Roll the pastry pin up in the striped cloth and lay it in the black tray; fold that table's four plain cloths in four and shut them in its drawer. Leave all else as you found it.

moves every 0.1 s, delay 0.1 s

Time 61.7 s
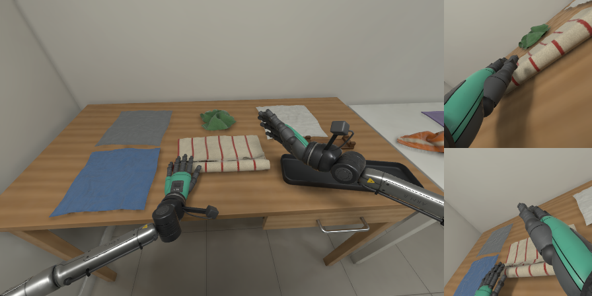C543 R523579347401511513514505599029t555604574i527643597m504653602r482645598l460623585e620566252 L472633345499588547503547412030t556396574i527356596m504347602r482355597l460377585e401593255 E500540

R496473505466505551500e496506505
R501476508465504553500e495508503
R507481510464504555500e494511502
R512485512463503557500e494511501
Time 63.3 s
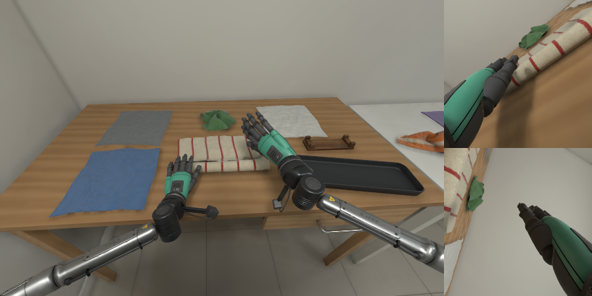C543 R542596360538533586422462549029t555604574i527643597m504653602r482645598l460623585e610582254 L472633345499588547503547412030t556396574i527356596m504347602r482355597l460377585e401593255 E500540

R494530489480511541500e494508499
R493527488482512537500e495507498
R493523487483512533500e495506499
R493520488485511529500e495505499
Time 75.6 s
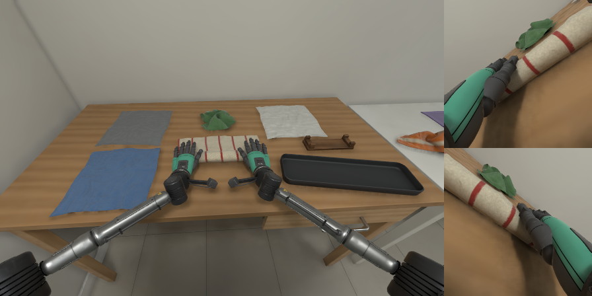C543 R529640374498588548497452588029t557603575i526641601m504653602r482645597l460623585e587596265 L472639372499588548503548412029t554396575i527357597m504347602r483355597l460377585e413595267 E500540

R500503508 L499503508t501502501
R500503509t501498502 L499503509
R501503510 L499503509t500501502
R500503510t500499502 L499503509t498500502
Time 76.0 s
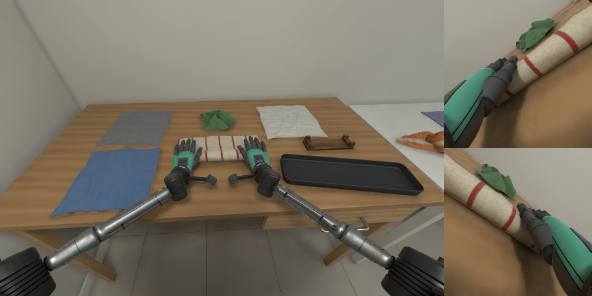C543 R530639377498588548497452588028t556604575i526641601m504653602r482645597l460623585e585595267 L471639375499588548503548412029t554396574i527357597m504347602r483355597l460377585e414594269 E500540

R500503509 L499503509t496499502
R500503509t500499501 L499503509t497500502
R501503509t500499501 L498502509
R500503509t500499501 L498502509t498500501
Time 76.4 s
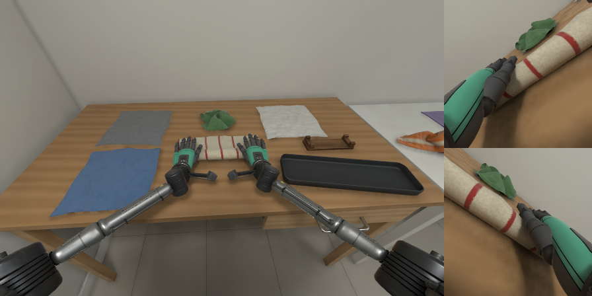C543 R529639381498588548497452588028t555604575i526641601m504653602r482645597l460623585e583595270 L471639379499588547503547412028t552395575i527357597m504347602r483355597l460377585e416594271 E500540

R500502509i500499500 L498502509t499501501
R500502509t500499501i501503496 L498502509t497500501
R500502509 L498502509
R499502508t502499501 L499502509t498499501
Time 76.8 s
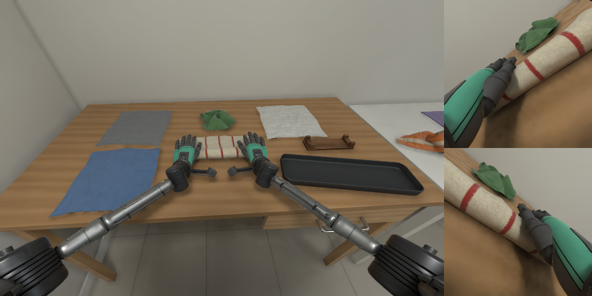C543 R529639384498588548497452588028t554604575i527640601m504653602r482645597l460623585e581594272 L471639382499588547503547412028t550395575i527357597m504347602r483355597l460377585e418594273 E500540

R499503508t501499501 L499502509
R500502509t500500501i500503496 L498502509t498499500
R500502509t500500501i500499500 L497502509t499500500
R500502509i500503496 L498502509t502501500
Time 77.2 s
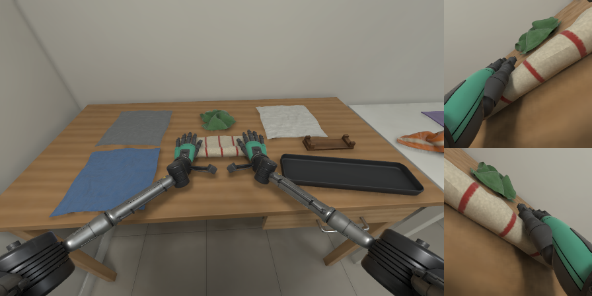C543 R529639388498588548497452588028t556603575i527640601m504653602r482645597l460623585e579593274 L471639386499588547503547412028t550394575i527357597m504347602r483355597l460377585e420593275 E500540

R500502509 L498502509t501501500
R501502509t500500499 L499502509t503501500
R501502509t500500499 L499502509t502501500
R500503509i500499500 L499502509t502501500
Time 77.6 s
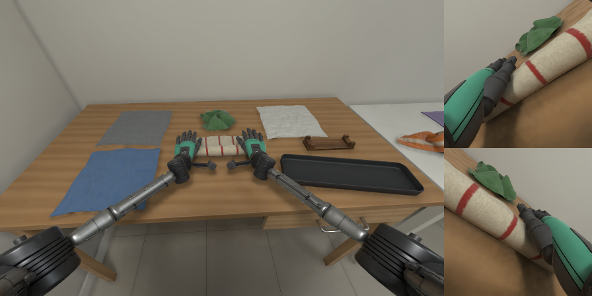C543 R529639391498588548497452588028t555604575i526641600m504653602r482645597l460623585e577592277 L471639389499588547503547412028t553395575i527357597m504347602r483355597l460377585e422592278 E500540

R500502509i500503496 L499502509
R500502509t502500500 L500503509
R500503510t503500500 L500503509t500500499
R500503509t500501500 L499503508t499499500
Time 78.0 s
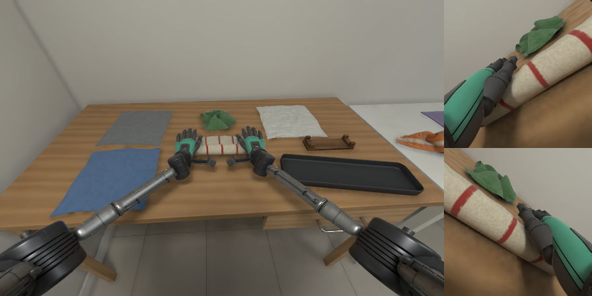C543 R529639395498588548497452588029t558603574i526641601m504653602r482645597l460623585e575591279 L471639393500588547503547412029t553396574i527357597m504347602r483355597l460377585e424591280 E500540

R501503507 L499503507t498499500
Rt499500500i500499500 L500503504
R501503502i501503496 Lt499500500
Rt500500501
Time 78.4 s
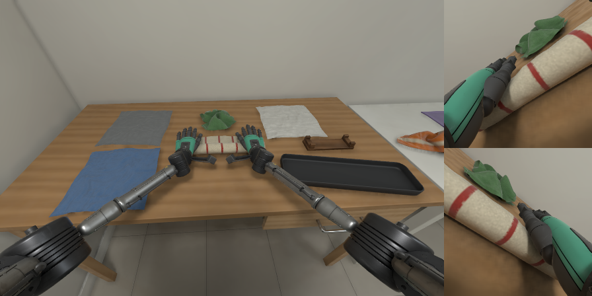C543 R529639397498588547497453588027t556604574i526639602m504653602r482645597l460623585e573590280 L471639394499588547503547412028t551395574i527357597m504347602r483355597l460377585e425591281 E500540

hold
R500503500i500503496
Rt499500500i500499500
Ri500503496
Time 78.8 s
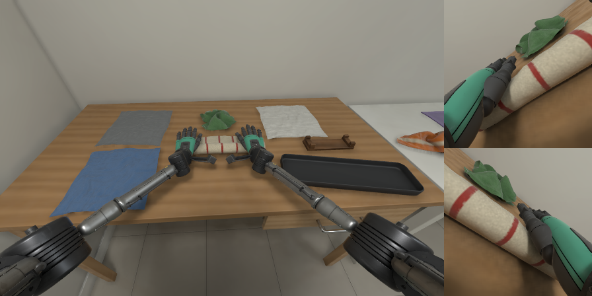C543 R529639396498588548497452588028t555604575i526640601m504653602r482645597l460623585e573591280 L471638395499588547503547412028t551395574i527357597m504347602r483355597l460377585e425591281 E500540

hold
R500500500t501500500 L500500500
R500496499 L500496499
R500490498i500499500 L500490499
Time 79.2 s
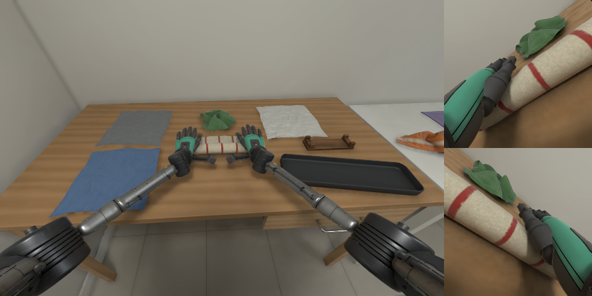C543 R529639396498588547497453588028t556604574i526641600m504653602r482645597l460623585e574590280 L471638394499588547503547412028t551395574i527357597m504347602r483355597l460377585e424591280 E500540

R500484497i500502497 L500484497t502500500
R501484490t501500500 L501485490t503501500
R501489482 L501490481t503501500
R502494474t499500500i501504495 L501495474
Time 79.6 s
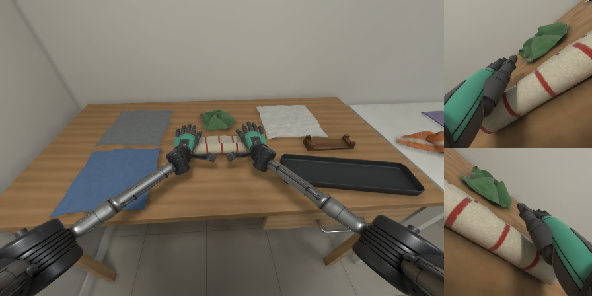C543 R529633392499588548497452588028t557603574i526640601m504653602r482645597l460623585e579591277 L471633390499588547503547412029t554396574i527357597m504347602r483355597l460377585e420591278 E500540

R502496470t497501500 L501497470
R502498469e520504482 L502500469e484504483
R502500471t499501500i500503496 L502501471e486503485
R502503476i500499500 L502503476500500501500e490503487
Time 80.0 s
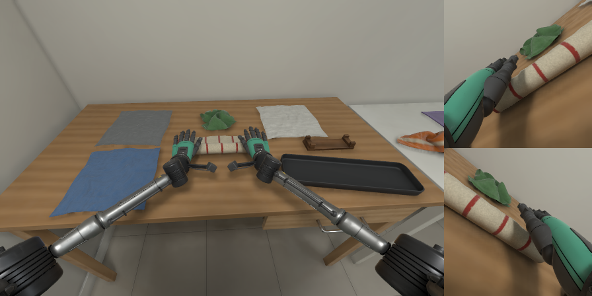C543 R530632379499588548497452588028t554604574i527641600m504653602r482645597l460623585e586593269 L471632378499588548503548412029t555396574i527357597m504347602r483355597l460377585e414593271 E500540

R501506481i500503496 L501506481
R500506487t501500500 L501507486
R499506491 L500507490
R500504495 L500504495
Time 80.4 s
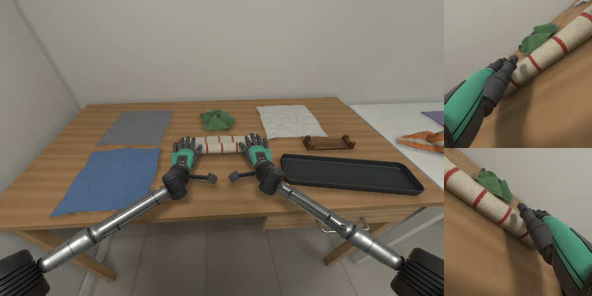C543 R530634373499588548497452588028t556604574i526641600m504653602r482645597l460623585e589595265 L471634371498588548503548412029t555396574i527357597m504347602r483355597l460377585e412594267 E500540

R500502498499500499500i500499500
Rt498501500i500503496
R500500500t499500500
Rt501499500
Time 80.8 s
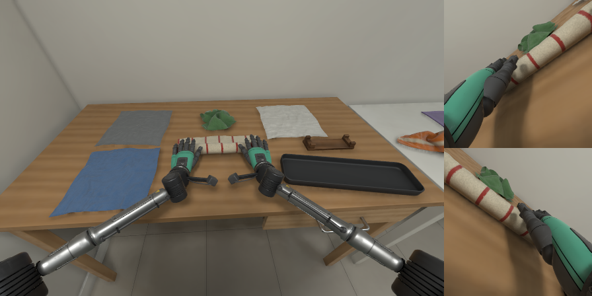C543 R530635372499588547497453588028t555604574i526640601m504653602r482645597l460623585e589595265 L471635371498588548503548412029t555396574i527357597m504347602r483355597l460377585e412595266 E500540

R500500498t501500500 L500500499 B501500500
R500500496i500499500 L500500496 B503500500
R500500494t499500500i501502497 L500500493 B506500500
R500500492i501503496 L500500492 B509500500
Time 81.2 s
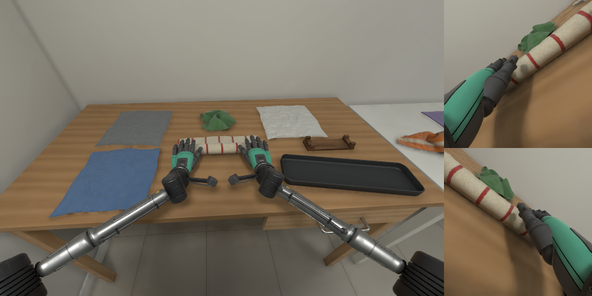C543 R530635371499588547497453588027t556604574i526639602m504653602r482645597l460623585e589595264 L471635369498588548503548412029t555396574i527357597m504347602r483355597l460377585e411595266 E500540

R500500490 L499500490 B511500500
R500500488 L500501488 B513500500
R500500486 L500501486 B514500500
R500500485 L500500485 B515500500
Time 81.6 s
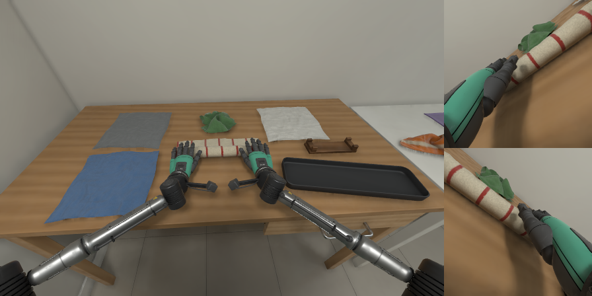C543 R530635366499588547497453588028t555604574i527640601m504653602r482645597l460623585e591595260 L471635364498588548503548412029t555396574i527357597m504347602r483355597l460377585e409595262 E500540

R500500485i500503496 L500500485 B516500500
R500500485 L500499485 B516500500
R500500486 L500500486 B515500500
R500500487 L500500487e494498495 B513500500
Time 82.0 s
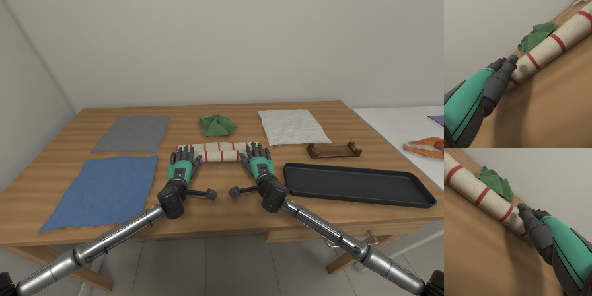C543 R530635359499588547497453588028t555604574i526640601m504653602r482645597l460623585e593596256 L471635358498588548503548412029t555396574i527357597m504347602r483355597l460377585e407595258 E500540

R500500488 L500500488 B511500500
R499500490 L500499490 B509500500
R500499492 L500500492 B508500500
R500499495 L500499495 B505500500
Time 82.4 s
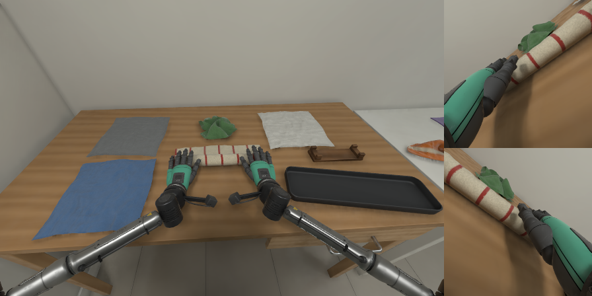C543 R530635355499588547497453588028t555604574i526640601m504653602r482645597l460623585e595596254 L471635354498588548503548412029t555396574i527357597m504347602r483355597l460377585e405595257 E500540

hold
R500500499
hold
hold
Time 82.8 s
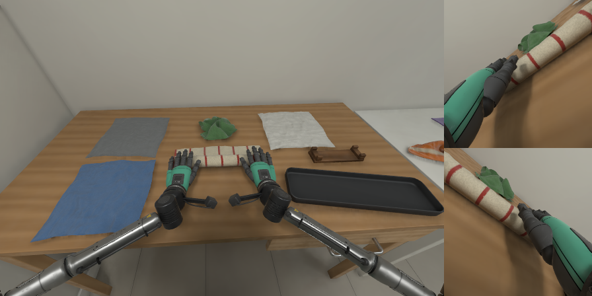C543 R530635355499588547497453588028t555604574i526640601m504653602r482645597l460623585e595596253 L471635353498588548503548412029t555396574i527357597m504347602r483355597l460377585e405595257 E500540

hold
hold
R500503500 L500502500
R500505500 L500504499
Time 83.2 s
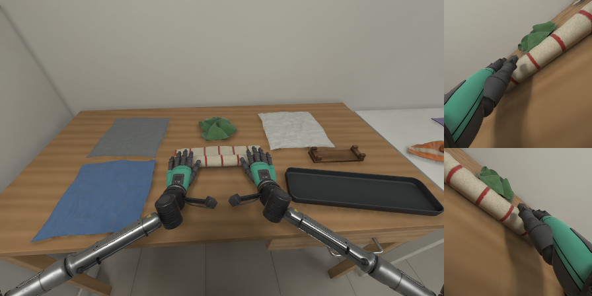C543 R530635355499588547497453588028t555604574i526641601m504653602r482645597l460623585e595596253 L471635353498588548503548412029t555396574i527357597m504347602r483355597l460377585e405595256 E500540

R500507499 L500506499
R500507500 L500505500
R500508500 L500505500
R500507500 L500505500
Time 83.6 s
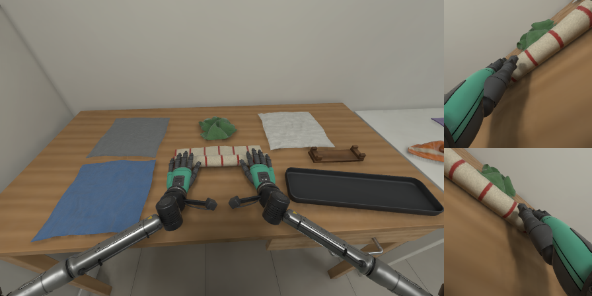C543 R530638355499588547497453588028t555604574i526641601m504653602r482645597l460623585e594597253 L471638353498588548503548412029t555396574i527357597m504347602r483355597l460377585e405596256 E500540

hold
R500502499i500500499 L500501500
Ri500500499
Ri501500498
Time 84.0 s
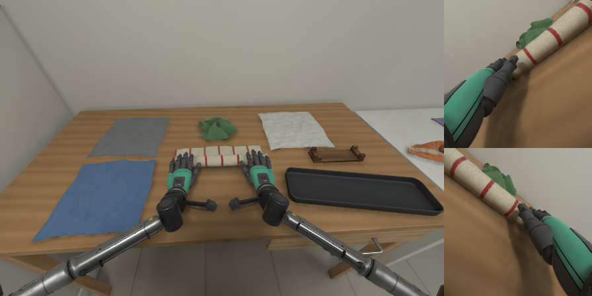C543 R530639355499588548497452588029t555604574i526642599m504653602r482645597l460623585e594597252 L471639353498588548503548412029t555396574i527357597m504347602r483355597l460377585e406596256 E500540

Ri501500498
Ri501501497
R500502500i501501496 L500501500
Ri501501495 L500502500
Ri501503492 L500502500
R500500500i501502496 L500502500
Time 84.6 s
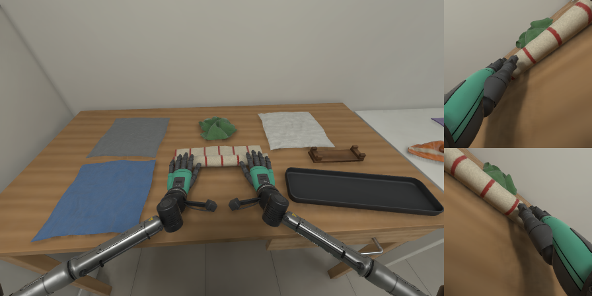C543 R530640355499588547497453588030t555604574i527643595m504653602r482645597l460623585e593597252 L471639353498588548503548412029t555396574i527356596m504347602r483355597l460377585e406596256 E500540

R500501500i500500502 L500502500
R500502500 L500502500
R500502500i499498504
R500502500i499498503 Lr500500501
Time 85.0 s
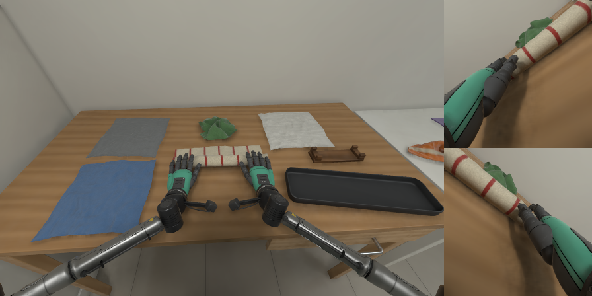C543 R530640355499588547497453588030t555604574i527644595m504653602r482645597l460623585e593597252 L471640353498588548503548412030t555396574i527355595m504347602r483355597l460377585e406596256 E500540

R500502500i499499503 Li500502502
R500503502 L500502501i500502503
R500502503 L500502503i500503503
R500502505i500498503r501499501 L500501505r500502502
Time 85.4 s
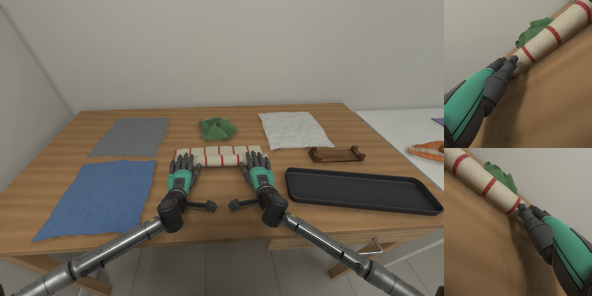C543 R530641355499588548497452588031t555604574i527646594m504653601r482645597l460623585e593598253 L471640354498588548503548412030t555396574i527355595m504347602r482354596l460377585e406596256 E500540

R500502506 L500501507i501504504
R500502508r501499501 L500502508
R500502510i500497503 L500502509
R500502510 L499502510i500503504
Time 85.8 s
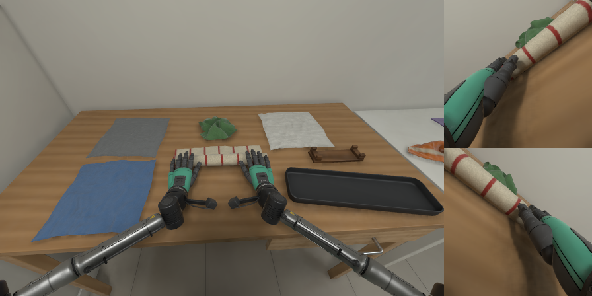C543 R530641358499588548497452588031t555604574i527646594m504653601r483645597l460623585e592598254 L471640356498588548503548412029t555396574i527356596m504347602r483355597l460377585e408596257 E500540

R500502510i500496504 L499501510
R500503510i500497503 L500501510i500504504
R500504510i500497502r499501500 L500501510
R500503510i500497501 L500501510
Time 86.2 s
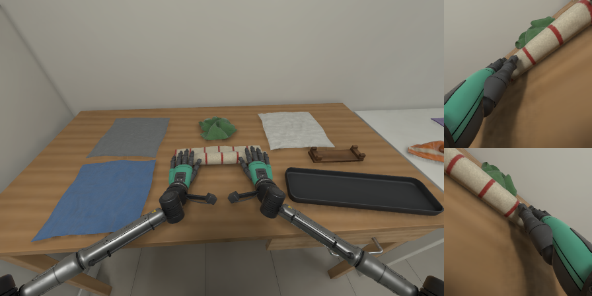C543 R529640362499588548497452588030t555604574i527644596m504653601r483644598l460623585e590598257 L471640360498588548503548412029t555396574i527357597m504347602r483356598l460377585e409596260 E500540

R500503509i500498500 L500501510r500500499
R500502510i500499499r500499500 L500501510i500501502
R499500510i500500499 L499501510r500499499
R499501510t500500501i500499502 L499501510
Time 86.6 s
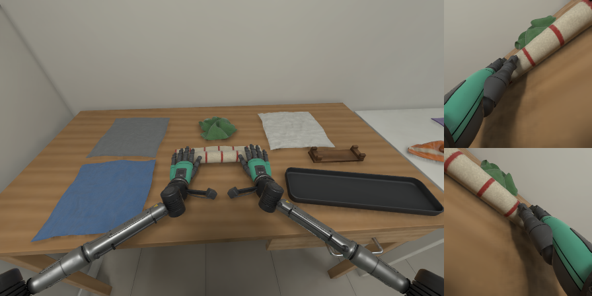C543 R529641366499588548497452588029t555604573i527643596m504653601r482645598l460623585e588598259 L471640364498588548503548412029t555396574i527357598m504347602r483356597l460377585e411596262 E500540

R499502510r501499500 L500501510
R500502510r501499499 L500501510i500501501
R500503510i500501500r501500499 L499502510t501501501
R500503510t501499502i500502499r500500498 L499502511i500499499
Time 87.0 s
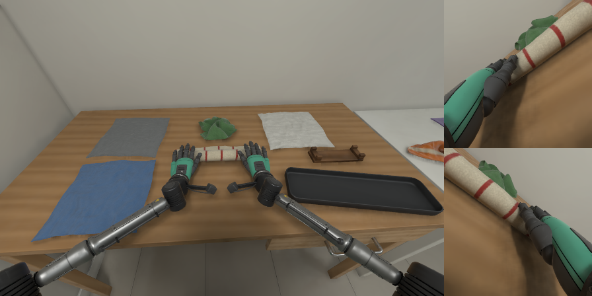C543 R529640370499588548497452588028t555605573i527641598m504653601r483642601l460623585e586597262 L471640368498588548503548412027t555395573i527358599m504347602r483355597l460377585e412596264 E500540

R499503510t501498503r500504492 L499502511i500498498
R499503510r500505491 L499503510t501502503
R500503511r500503495 L499503510
R500503510t501497504r500500501 L499503510t501502504
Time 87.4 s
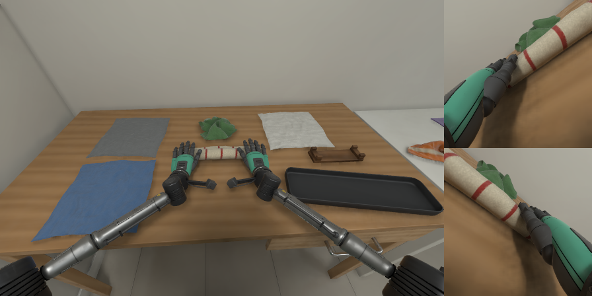C543 R529640374498588548497452588028t555605573i527643597m504653601r483645595l460623585e584597265 L471640373499588548503548413028t555395572i527357597m504347602r483355597l460377585e414596266 E500540

R500503510t501497504r500498504 L499503510
R500503510t501497504r500499502 L499503511t501503504
R500504511t502497504 L499503511t502503504
R500504510 L499503510
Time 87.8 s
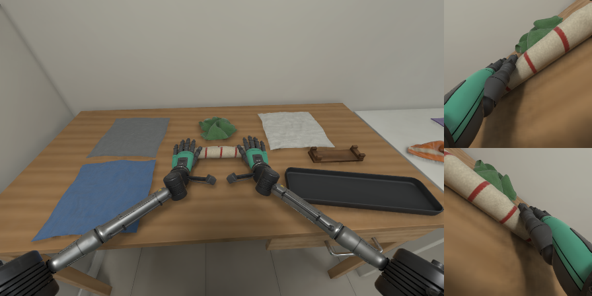C543 R529640378498588548497452588029t554604574i527643597m504653601r483645597l460623585e582596268 L471639377499588548503548413029t555395573i527356597m504347602r483355597l460377585e416596269 E500540

R500503510 L499503510t502503504
R500503510 L499503510
R500503510 L499503511
R500504510 L499503510
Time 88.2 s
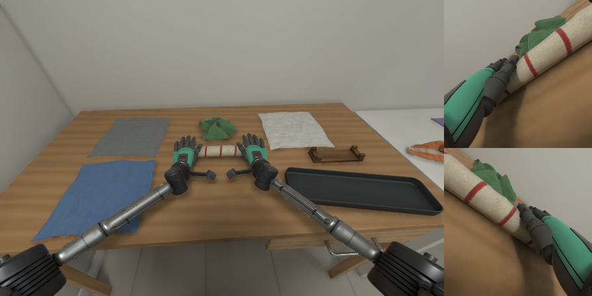C543 R529639382498588548497452588030t555604575i527643597m504653601r483645597l460623585e580596270 L470639381499588548503548412030t556396575i527356597m504347602r483355597l460377585e418595271 E500540

R500504511 L499503510
R500504511 L499503511t502502502
R500504511 L499503511
R500503510 L499504510
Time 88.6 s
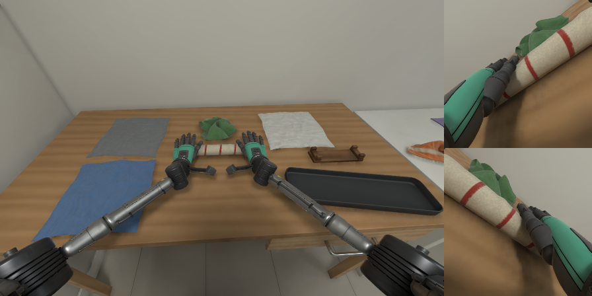C543 R528639386498588548497452588030t556603575i527643597m504653601r483645597l460623585e578595273 L470638385499588548503548412030t557397575i527356597m504347602r483355597l460377585e420594274 E500540

R500503510t501498502 L499504510t500501501
R500503510t501499501 L499503510t502502502
R500503510 L499503510t501501502
R500503510t502499500 L499502510
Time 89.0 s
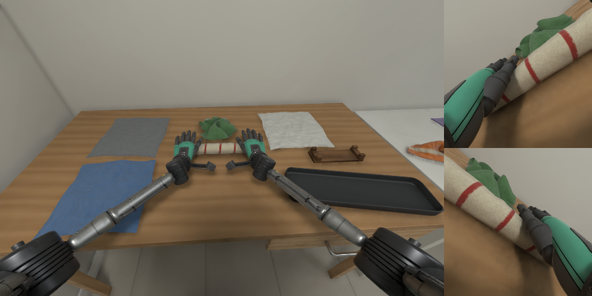C543 R528639390499588547497453588030t555603576i527643597m504653601r483645597l460623585e576594276 L470638389499588548503548412030t557397575i527356597m504347602r483355597l460377585e422593276 E500540

R500502511 L499503510
R500502510t501500500 L499503510
R499502510 L499502510t501500500
R499502510t501500500 L500502510
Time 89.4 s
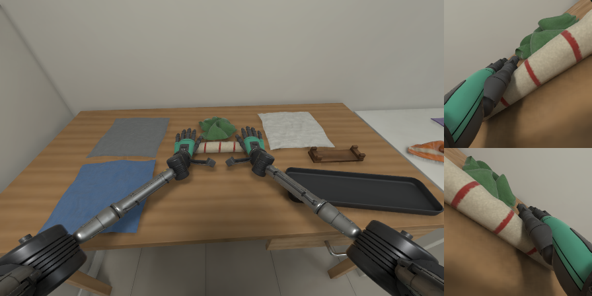C543 R528639394499588547497453588030t556603575i527643597m504653601r483645597l460623585e573592278 L470638392499588547503547412031t556397576i527356597m504347602r483355597l460377585e424592279 E500540

R500502510 L500502510t500500499
R500502510 L499502510t499500500
R500502510 L499501510t499500500
R500503510t501500500 L500502510
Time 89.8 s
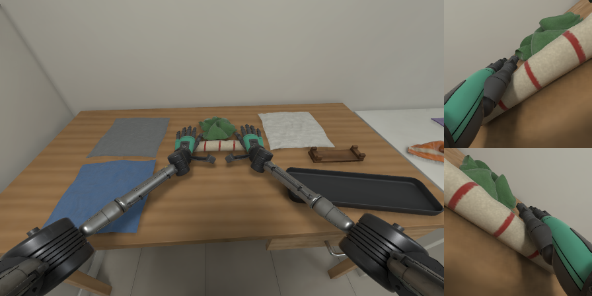C543 R528639398499588547497453588030t557603575i527643597m504653601r483645597l460623585e570590281 L470638396499588547503547412030t555397575i527356597m504347602r483355597l460377585e427591281 E500540

R501503511 L500502511
R501503511t499500499 L499502511
R501503511t498501500 L500502510t501500500
R501502510t495502500 L500502510
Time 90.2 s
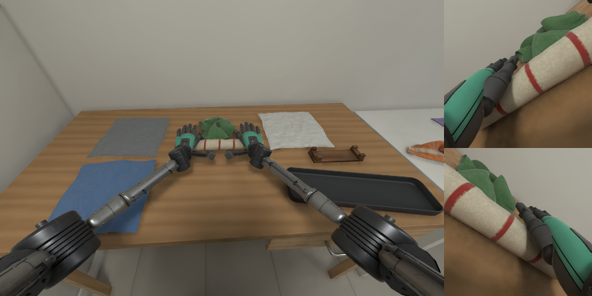C543 R528639402499588547497453588031t558603574i527643597m504653601r483645597l460623585e567588285 L470638401499588547503547412030t555396575i527356597m504347602r483355597l460377585e430589284 E500540

R501502510t493503500 L499502510t501500499
R501502510t498501500 L499502510
R500502510t502499500 L498502510t500500499
R500502510t502499500 L499502510
